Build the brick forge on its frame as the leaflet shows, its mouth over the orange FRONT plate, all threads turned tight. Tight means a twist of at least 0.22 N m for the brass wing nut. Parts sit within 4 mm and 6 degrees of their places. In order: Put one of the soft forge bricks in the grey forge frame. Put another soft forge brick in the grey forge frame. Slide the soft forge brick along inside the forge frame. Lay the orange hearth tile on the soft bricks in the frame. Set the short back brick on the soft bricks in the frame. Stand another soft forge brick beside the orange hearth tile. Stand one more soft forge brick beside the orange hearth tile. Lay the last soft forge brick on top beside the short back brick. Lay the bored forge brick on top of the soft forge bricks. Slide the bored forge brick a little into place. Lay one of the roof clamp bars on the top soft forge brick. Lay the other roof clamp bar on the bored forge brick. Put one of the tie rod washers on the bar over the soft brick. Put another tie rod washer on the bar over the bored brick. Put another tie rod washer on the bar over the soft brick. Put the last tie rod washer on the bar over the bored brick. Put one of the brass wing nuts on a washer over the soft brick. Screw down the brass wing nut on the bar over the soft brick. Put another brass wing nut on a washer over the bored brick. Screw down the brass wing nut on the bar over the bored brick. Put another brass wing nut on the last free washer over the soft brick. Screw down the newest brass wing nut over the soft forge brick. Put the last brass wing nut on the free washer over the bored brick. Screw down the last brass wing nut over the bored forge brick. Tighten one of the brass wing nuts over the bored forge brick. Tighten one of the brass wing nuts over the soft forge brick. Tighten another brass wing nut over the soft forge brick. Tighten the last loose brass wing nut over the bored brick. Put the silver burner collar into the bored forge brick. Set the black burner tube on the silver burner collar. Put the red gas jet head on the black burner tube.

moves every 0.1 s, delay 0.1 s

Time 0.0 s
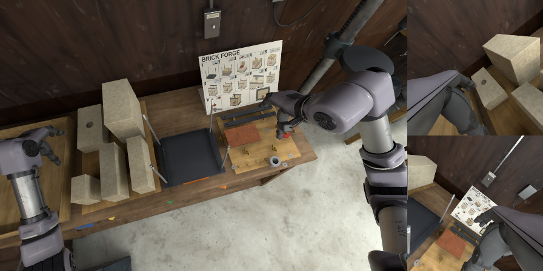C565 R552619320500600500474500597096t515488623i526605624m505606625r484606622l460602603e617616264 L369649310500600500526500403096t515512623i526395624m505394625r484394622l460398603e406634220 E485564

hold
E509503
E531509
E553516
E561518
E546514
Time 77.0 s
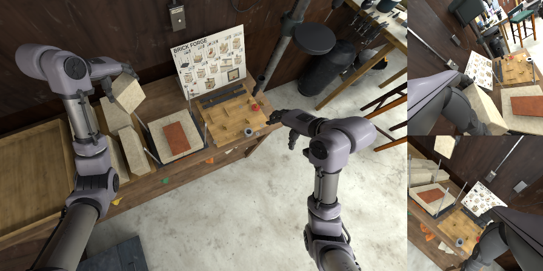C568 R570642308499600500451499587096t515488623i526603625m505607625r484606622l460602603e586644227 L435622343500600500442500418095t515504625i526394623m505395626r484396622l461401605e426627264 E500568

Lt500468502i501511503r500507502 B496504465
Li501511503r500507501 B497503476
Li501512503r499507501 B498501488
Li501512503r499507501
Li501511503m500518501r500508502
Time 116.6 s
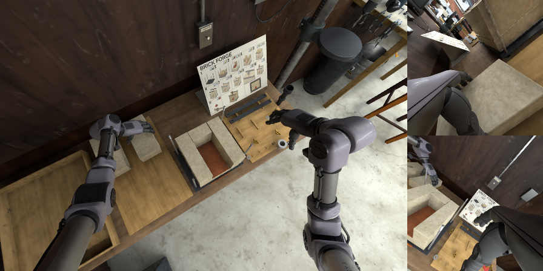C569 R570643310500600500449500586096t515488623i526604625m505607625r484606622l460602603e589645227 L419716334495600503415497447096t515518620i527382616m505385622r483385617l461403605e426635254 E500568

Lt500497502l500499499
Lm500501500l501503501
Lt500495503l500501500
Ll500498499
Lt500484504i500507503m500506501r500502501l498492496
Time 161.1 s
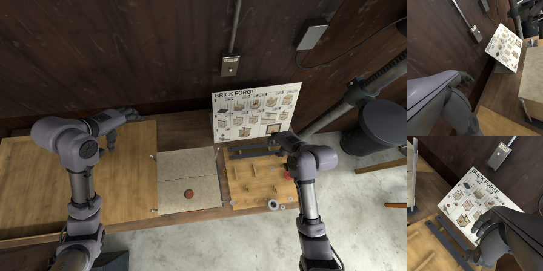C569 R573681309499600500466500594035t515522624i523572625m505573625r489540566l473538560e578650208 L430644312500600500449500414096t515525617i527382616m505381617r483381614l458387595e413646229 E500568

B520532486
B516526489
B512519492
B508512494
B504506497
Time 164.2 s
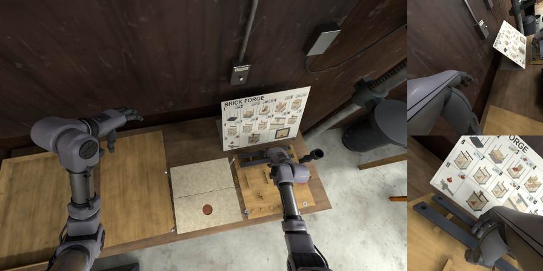C569 R582721306500600500481500598034t515522624i523572625m505569624r489540566l473538560e572648208 L431640310500600500450500413096t515525617i527382616m505381617r483381614l458387595e414642227 E500568

Rt500502500i500499500m500502501
Rt500505500i500496500m500498501
hold
Rt500505500i500496500m500498501
R500502499t500504500i500496500m500498501
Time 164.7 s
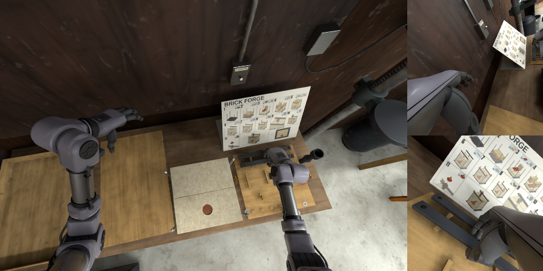C568 R582722306500600500481499598026t515526624i522568625m505566624r489540566l473538560e572648208 L431640310500600500450500413096t515525617i527382616m505381617r483381614l458387595e414642227 E500568

Rt500504500i500496500m500497501
Rt500499500i500496500m500497501
Ri500496500m500496500
Ri500496500m500495500
Ri500496500m500498500
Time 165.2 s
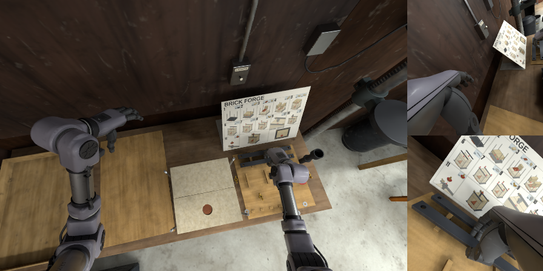C568 R582722306500600501481499598021t515526625i522563625m505562625r489540566l473538560e572648208 L431640310500600500450500413096t515525617i527382616m505381617r483381614l458387595e414642227 E500568

Rt500502500i500499500m500501500
Rt501513497i500495498m500496498r500500499l500500498
Rt502524492i499490496m500491495r500500497
Rt503530489i499486495m500486494l500500497
Ri499486495r500500497
Ri499485495m500486494r500500497l500500498
Rl500500498
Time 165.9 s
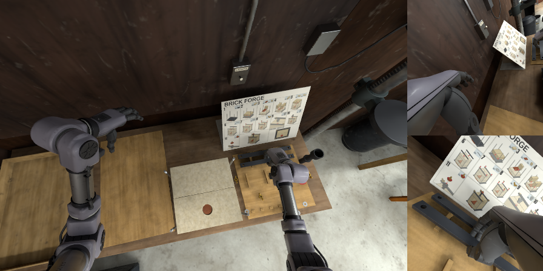C568 R582722306500600500481500598016t515530624i522561625m505561625r489540563l473538557e572648208 L431640310500600500450500413096t515525617i527382616m505381617r483381614l458387595e414642227 E500568

Rr500500497l500500498
hold
R499499499r500501497l500501498
R494487497
R489473495
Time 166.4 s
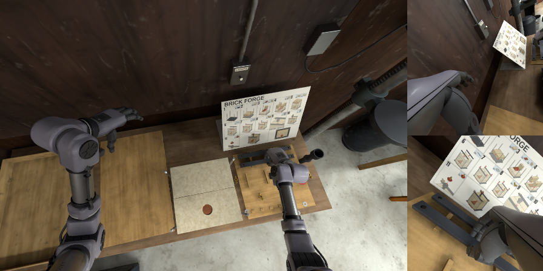C568 R581721306500600500481500598016t515529624i522561625m505561625r488541558l473538554e572648208 L431640310500600500450500413096t515525617i527382616m505381617r483381614l458387595e414642227 E500568

R489459498501501500500r500501498l500501498
R491448500500503500500
R497444503500505500500
R502444507500506500500
R505446508500506500500r500501500l500501499
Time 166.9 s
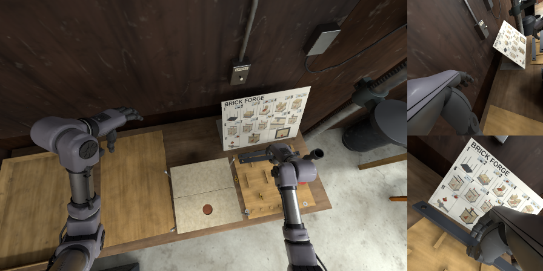C569 R577697305500600500487500599016t515529624i522560625m505560625r488542556l472539552e571648201 L431640310500600500450500413096t515525617i527382616m505381617r483381614l458387595e414642227 E500568

R505443508500506500500
R506445506500505500500
R507445505500504500500
R509445503500503500500
R509445502500503500500
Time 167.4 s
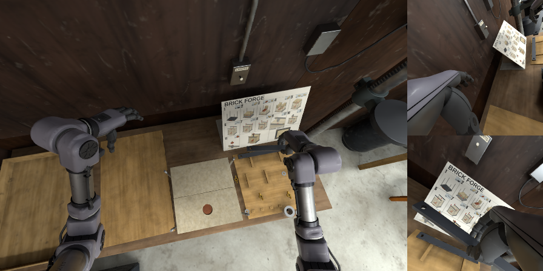C569 R580668308500600500496500600016t515529624i522560625m505560625r488543556l472540551e578646206 L431640310500600500450500413096t515525617i527382616m505381617r483381614l458387595e414642227 E500568

R511444501
R511448500500501501500
R509458499
R507469499499501500500
R504482500
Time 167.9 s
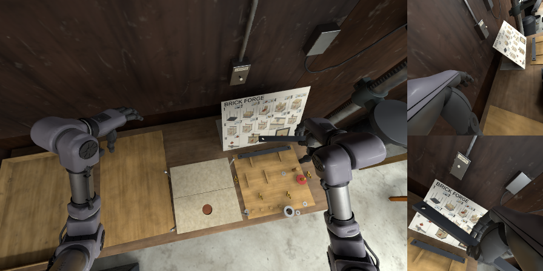C569 R585642308500600501500499600016t515529624i522560625m505560625r488543556l472540551e597638214 L431640310500600500450500413096t515525617i527382616m505381617r483381614l458387595e414642227 E500568

R501493501500500500500
hold
hold
hold
hold
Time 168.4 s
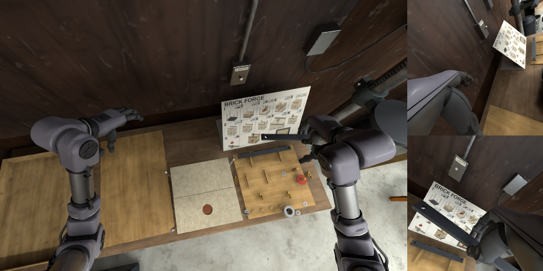C569 R586640308500600500500500600016t515529624i522560625m505560625r488543556l472540551e601636216 L431640310500600500450500413096t515525617i527382616m505381617r483381614l458387595e414642227 E500568

R501498501
hold
hold
hold
hold
B498505502
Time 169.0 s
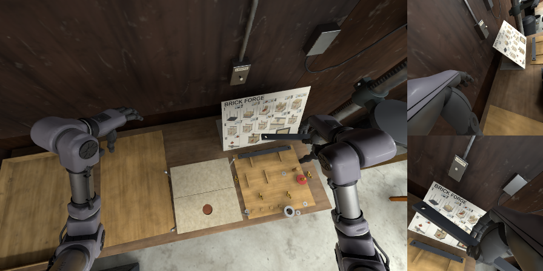C569 R586640308500600500500500600016t515529624i522560625m505560625r488543556l472540551e601635216 L431640310500600500450500413096t515525617i527382616m505381617r483381614l458387595e414642227 E500568

B494515506
B489526510
B485536513
B482545516
B480551518
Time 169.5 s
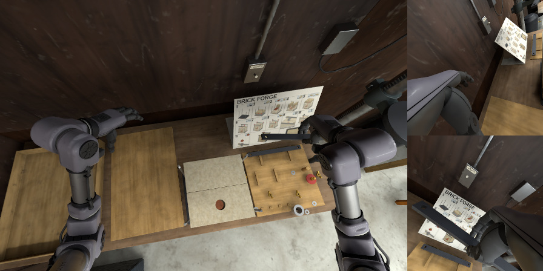C568 R581643306500600500498500600016t515529624i522560625m505560625r488543556l472540551e601639215 L427644306500600500451500413096t515525617i527382616m505381617r483381614l458387595e413646225 E500568

B477556520
B475558521
B475559522
R500499500 B476558522
B477556521
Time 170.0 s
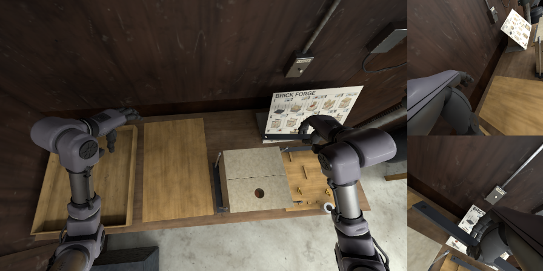C568 R580643307500600500498500600016t515529624i522560625m505560625r488543556l472540551e600639216 L425643307500600500451500413096t515525617i527382616m505381617r483381614l458387595e413645226 E500568

B479552519
B482544516
B485537513
B489527510
B493518507
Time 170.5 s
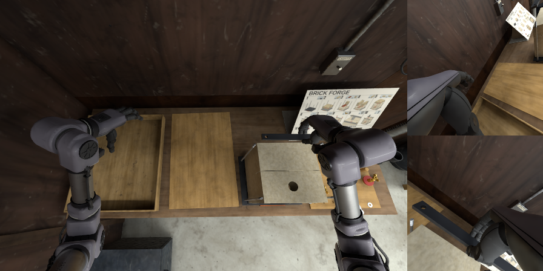C568 R586643305500600500500500600016t515529624i522560625m505560625r488543556l472540551e601638214 L432643308500600500450500414096t515525617i527382616m505381617r483381614l458387595e414645226 E500568

Rt505528489i499485494m500487494
hold
hold
R501510500 B500501500
R502521500
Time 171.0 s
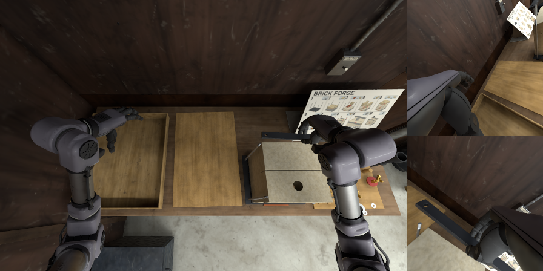C569 R587643304500600501500499600016t517529624i522561625m505560625r488543556l472540551e602639212 L432643307500600500450500414096t515525617i527382616m505381617r483381614l458387595e415645224 E500568

R502524500
R502518501
R501511500
R500505500t502528489
hold
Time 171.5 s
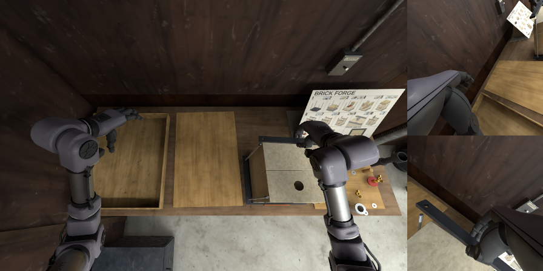C569 R590654307499600500500500600016t517529624i522561625m505560625r488543556l472540551e600642211 L434644309500600500450500413096t515525617i527382616m505381617r483381614l458387595e417646226 E500568

hold
hold
hold
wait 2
R499498500
hold
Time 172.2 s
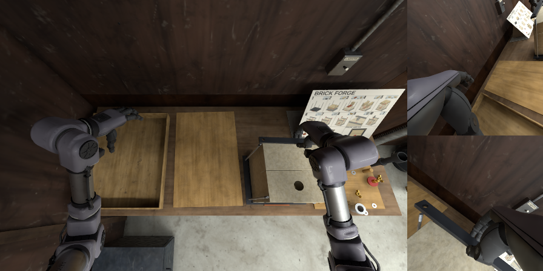C569 R590655307500600500500500600016t516529624i522561625m505560625r488543556l472540551e600642210 L434644309500600500450500413096t515525617i527382616m505381617r483381614l458387595e417646226 E500568

R500499500
hold
hold
R500502500499498500500
R500505500499497500500
